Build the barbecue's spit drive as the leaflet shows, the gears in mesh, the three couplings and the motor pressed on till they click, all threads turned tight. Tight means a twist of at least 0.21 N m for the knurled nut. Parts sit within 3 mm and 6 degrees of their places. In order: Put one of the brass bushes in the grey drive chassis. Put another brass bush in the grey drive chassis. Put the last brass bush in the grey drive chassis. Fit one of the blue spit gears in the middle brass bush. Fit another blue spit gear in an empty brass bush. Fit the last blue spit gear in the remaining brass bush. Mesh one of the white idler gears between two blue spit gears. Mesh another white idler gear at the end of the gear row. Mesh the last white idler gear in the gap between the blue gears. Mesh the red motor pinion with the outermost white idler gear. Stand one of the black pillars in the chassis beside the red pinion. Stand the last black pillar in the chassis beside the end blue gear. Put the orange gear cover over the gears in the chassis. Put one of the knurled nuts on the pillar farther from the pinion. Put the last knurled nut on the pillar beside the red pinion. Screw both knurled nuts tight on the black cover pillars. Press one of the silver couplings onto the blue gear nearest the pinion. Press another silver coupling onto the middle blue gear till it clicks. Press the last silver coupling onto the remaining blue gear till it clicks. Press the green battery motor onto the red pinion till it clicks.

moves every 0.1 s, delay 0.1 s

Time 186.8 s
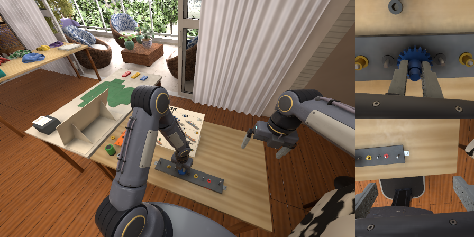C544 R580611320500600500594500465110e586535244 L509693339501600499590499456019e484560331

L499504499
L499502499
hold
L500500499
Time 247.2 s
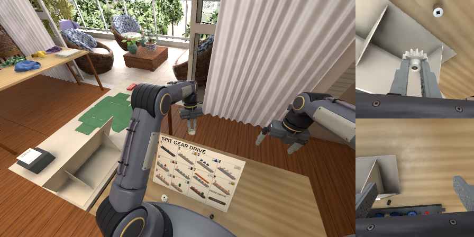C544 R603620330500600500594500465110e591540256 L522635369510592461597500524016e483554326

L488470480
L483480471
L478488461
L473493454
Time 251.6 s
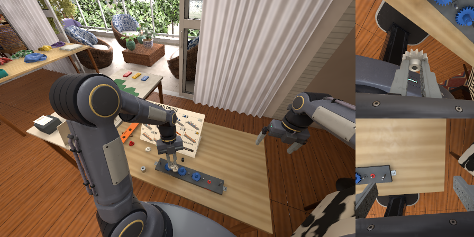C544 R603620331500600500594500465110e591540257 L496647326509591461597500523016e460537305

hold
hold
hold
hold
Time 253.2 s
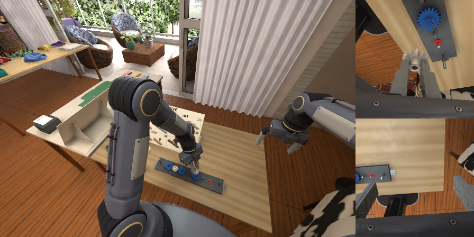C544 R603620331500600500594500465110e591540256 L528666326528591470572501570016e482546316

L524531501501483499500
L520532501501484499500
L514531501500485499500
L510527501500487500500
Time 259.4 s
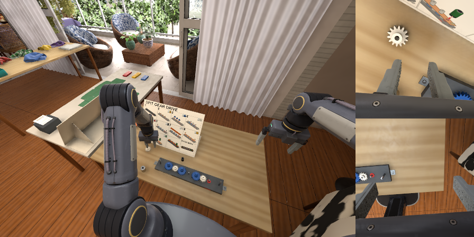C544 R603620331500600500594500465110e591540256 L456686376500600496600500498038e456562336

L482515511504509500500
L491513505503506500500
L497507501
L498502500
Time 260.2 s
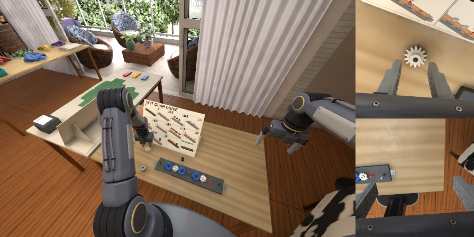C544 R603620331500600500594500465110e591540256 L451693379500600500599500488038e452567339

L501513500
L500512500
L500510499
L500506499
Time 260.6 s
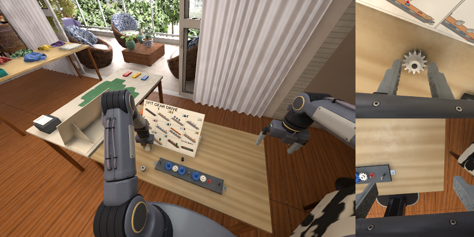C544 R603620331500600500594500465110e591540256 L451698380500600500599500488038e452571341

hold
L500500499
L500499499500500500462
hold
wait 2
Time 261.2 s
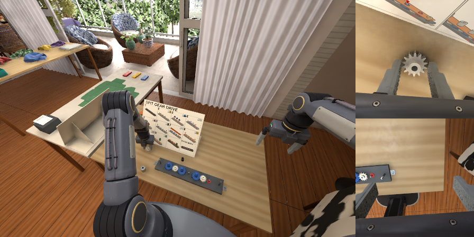C544 R603620331500600500594500465110e591540256 L451699380500600500599500488038e452571342

hold
hold
hold
hold
L501491499
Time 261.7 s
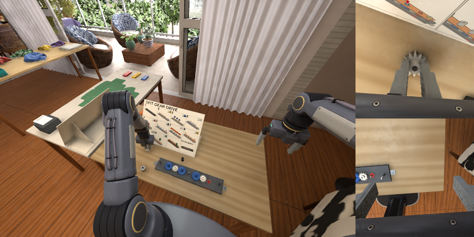C544 R603620331500600500594500465110e591540256 L451699380500600500599500488016e452571342

L502482498
L508475494500499500500
L516471488500498500500
L526469482500497500500
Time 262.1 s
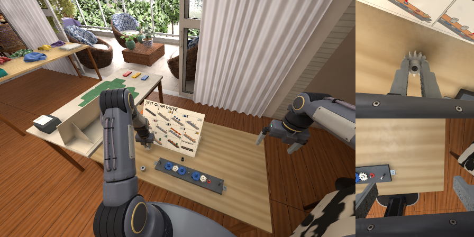C544 R603620330500600500594500465110e591540256 L453692378500600500599500489016e454564337

L534470477500497500500
L539473474500497500500
L541476473499497500500
L542478472499496500500
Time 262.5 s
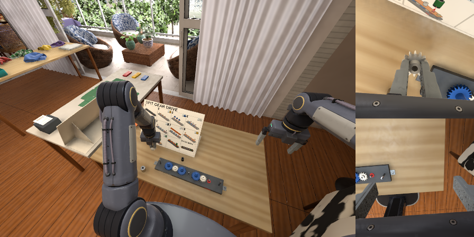C544 R603620331500600500594500465110e591540256 L467680369500600500600500493016e463553328

L543481471500496500500
L543484471500497500500
L544486470500497500500
L544490470500496500500
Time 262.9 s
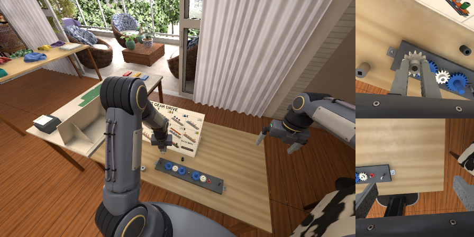C544 R603620331500600500594500465110e591540256 L485672357500600500600500499016e473546318

L545493469500496500500
L545498469499497500500
L544504470499497499500
L540513473500497499500
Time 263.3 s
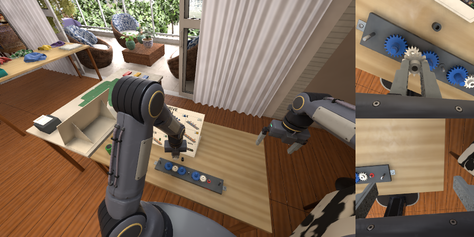C544 R603620331500600500594500465110e591540256 L504671345499600500600501504016e486544311

L535520476500497499500
L526526482500497500500
L517529488
L508527494500498499500
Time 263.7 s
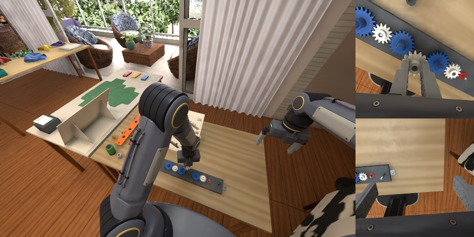C544 R603620331500600500594500465110e591540256 L518680336499600500600501508016e500551312

L502520497
L500511499
hold
hold
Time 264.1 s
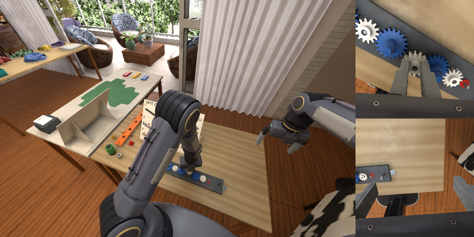C544 R603620331500600500594500465110e591540256 L519687335500600500600500510016e503555315

hold
L498502499
L498505499
L498505499
L499504499
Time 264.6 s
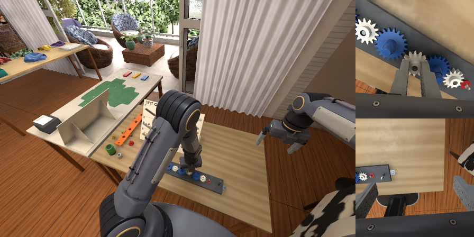C544 R603620331500600500594500465110e591540256 L519689335500600499600500510016e503556316

L499504499
L499504499
hold
hold
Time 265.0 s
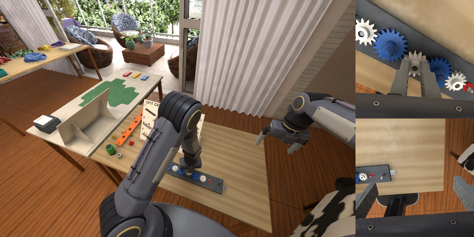C544 R603620331500600500594500465110e591540256 L519690335500600500600500510016e504557316

hold
L499506500
L499511500
L500510499
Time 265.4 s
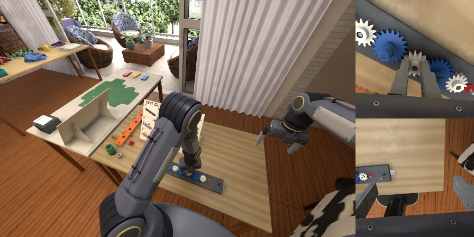C544 R603620331500600500594500465110e591540256 L519693335500600500600500510016e505559318

L500505499
hold
hold
hold
L499499500501500501510
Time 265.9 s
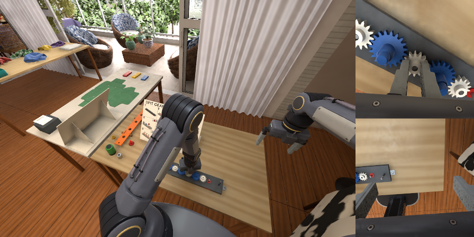C544 R603620331500600500594500465110e591540256 L519694335500600500600500510016e506560319

hold
L500500499500500500500
hold
hold
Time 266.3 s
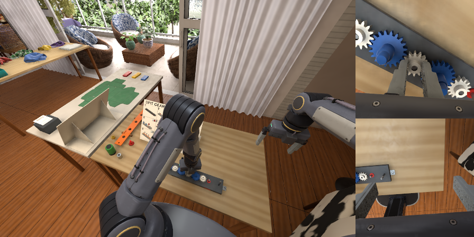C544 R603620331500600500594500465110e591540256 L519694335500600500600500510026e506560318

hold
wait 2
L499490500
L499479500
L499467499
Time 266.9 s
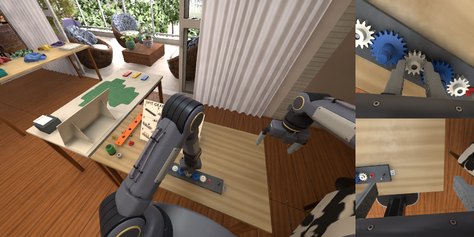C544 R603620331500600500594500465110e591540256 L519690335500600500600500510026e504557316

L499460499500500500514
L498453500
L495452502500501500500
L489460505
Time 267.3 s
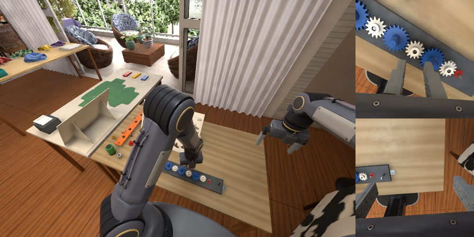C544 R603620331500600500594500465110e591540256 L518672335500600500600500509031e495545306

L481468509
L470479515
L461487521
L454494525
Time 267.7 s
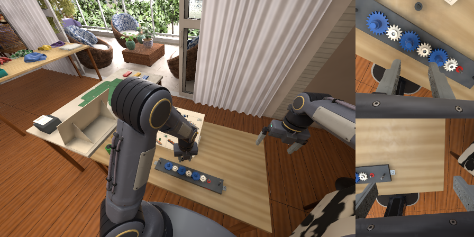C544 R603620331500600500594500465110e591540256 L507662342500600500600500509040e482539304

L452498526
L451500526500501500500
L450501527
L450503527
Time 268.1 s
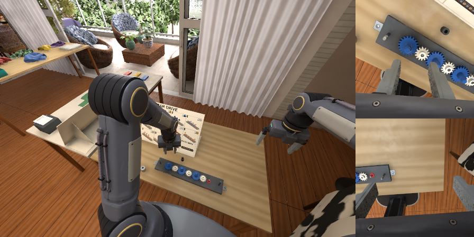C544 R603620331500600500594500465110e591540256 L487662353501600500600500508040e470540310

L451505526
L451505527
L451506527501501501500
L452507526
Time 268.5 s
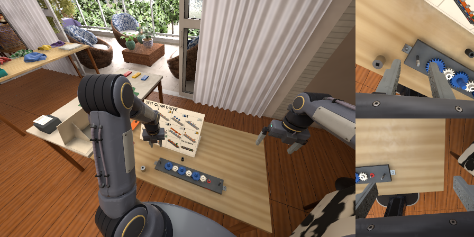C544 R603620331500600500594500465110e591540256 L467665364500600500600500507040e461544316

L450508526
L452509525e484517520
L451511526500500500500e484520522
L453513526500501500500
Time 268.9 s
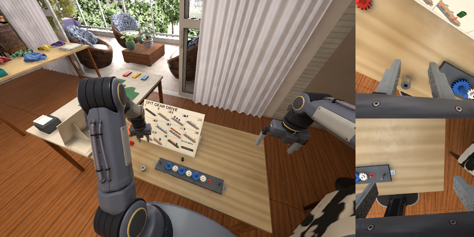C544 R603620331500600500594500465110e591540256 L446669375500600500600500507040e454551325

L453515526
L455518524
L457522523
L464525520
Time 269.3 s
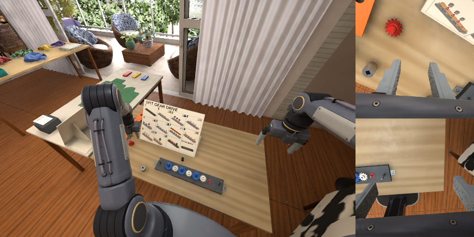C544 R603620331500600500594500465110e591540256 L427677386500600499600500506040e445562334

L473525514
L482524509501501500500
L491519504
L498510501
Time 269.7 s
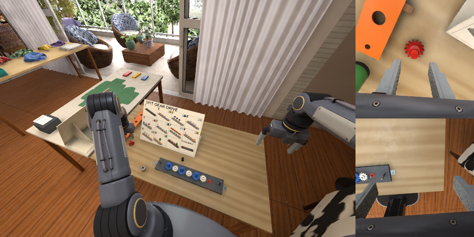C544 R603620330500600500594500465110e592540256 L419687391500600500600500505040e440572339

hold
hold
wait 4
L501499498
hold
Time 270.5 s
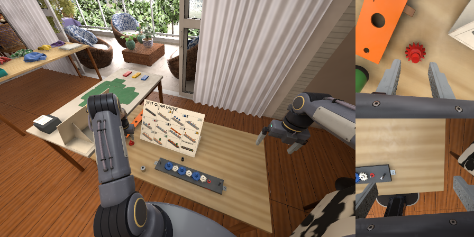C544 R603620331500600500594500465110e591540256 L419688391500600500600500505040e440573340

hold
hold
L500508500
L501517501
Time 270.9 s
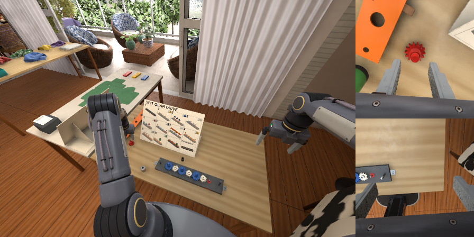C544 R603620331500600500594500465110e591540256 L419689391500600500600500505040e440574340

L501522501
L501520500
L500516499
L500510499
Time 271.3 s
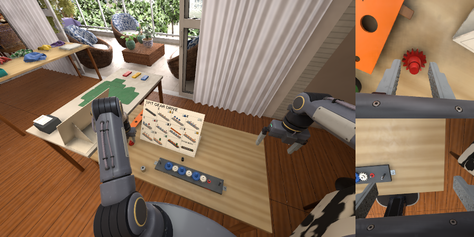C544 R603620331500600500594500465110e591540256 L419697391500600500600500505040e439580343

hold
L501501499
hold
L501499499500500500460
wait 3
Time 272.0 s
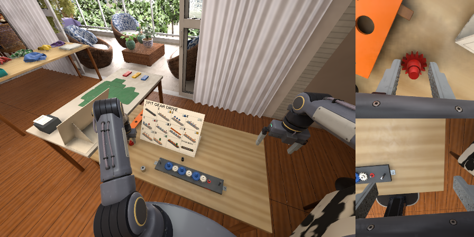C544 R603620331500600500594500465110e591540256 L419699391500600500600500505040e439581344

hold
hold
hold
hold
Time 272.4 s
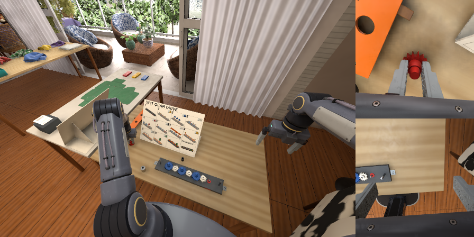C544 R603620331500600500594500465110e591540256 L419699391500600500600500505019e439581344

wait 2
L500491498500499500500
L502484498
L509479494500498500500
L518479490500496500500
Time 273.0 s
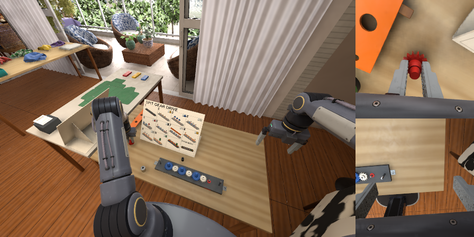C544 R603620330500600500594500465110e592540256 L421694390500600500600500507019e440576342

L529479484500494500500
L537480480500493500500
L543482477500492500500
L545484475500492500500
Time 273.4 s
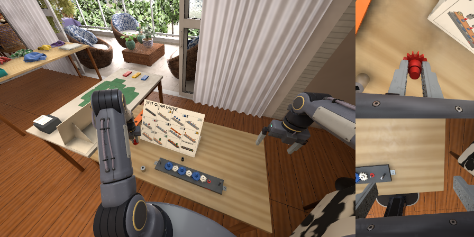C544 R603620331500600500594500465110e591540256 L435686383500600500599500517019e449565337

L546486475500492500500
L547487475500492500500
L547488474499491500500
L546489474499491500500
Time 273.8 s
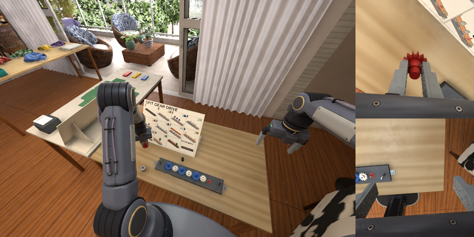C544 R603620331500600500594500465110e591540256 L454681373500600500596500529019e461556331

L548490474500492500500
L547491475500492500500
L547492475500492500500
L547493475500492500500
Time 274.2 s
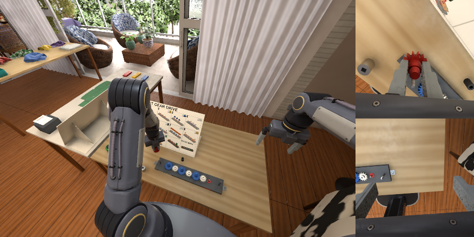C544 R603620331500600500594500465110e591540256 L474677363500600500592500540019e474550324

L547494474500492500500
L547494474500492499500e535495479
L547495475500492499500e535497478
L547496475500492500500e533498478
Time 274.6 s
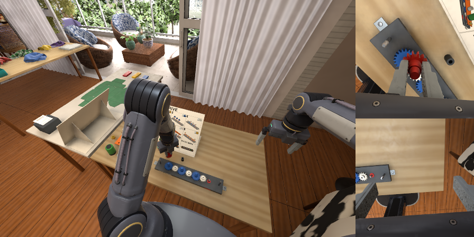C544 R603620331500600500594500465110e591540256 L494675352500600501586500551019e488547315

L548497474499492500500e533500477
L547498474499492499500
L547500474500492499500
L547501475500492500500
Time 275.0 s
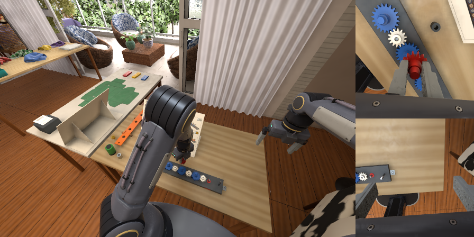C544 R603620331500600500594500465110e591540256 L514674342500600500580500561019e502548304

L547502474500492500500
L546504475500492499500
L545508476500492499500
L544512476500492500500
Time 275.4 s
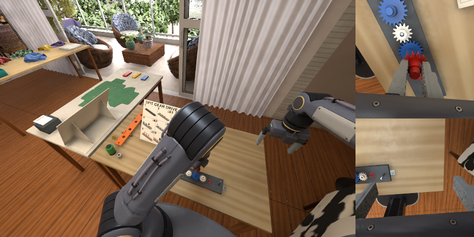C544 R603620331500600500594500465110e591540256 L534676332500600500572500570019e515552294

L537517479500493500500
L529520483500494499500
L517519490500495499500
L508516495500496499500
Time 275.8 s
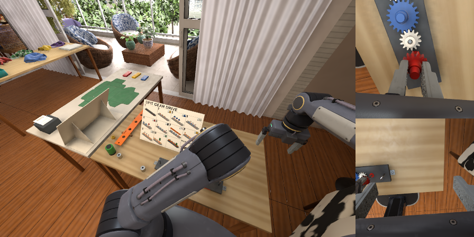C544 R603620331500600500594500465110e591540256 L547684325499600500565500576019e524560288

L502509498
hold
L498500500
hold
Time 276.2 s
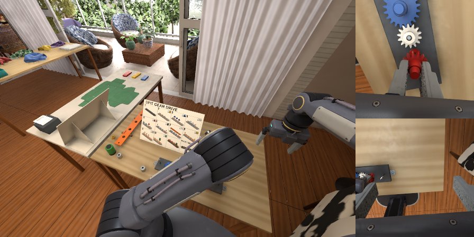C544 R603620331500600500594500465110e591540256 L547687324500600500564500577019e526561289

hold
hold
hold
L498499500
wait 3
L499502500
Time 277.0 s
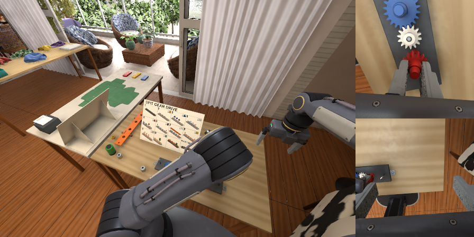C544 R603620331500600500594500465110e591540256 L547687324500600500564500577019e526561289

L498505501500501500500
L498506501
L499506500
L499505499
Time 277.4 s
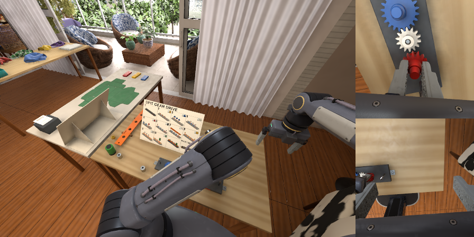C544 R603620331500600500594500465110e591540256 L547689325500600500564500577019e526563291

L499506499
L499509499
L499514499
L499516499
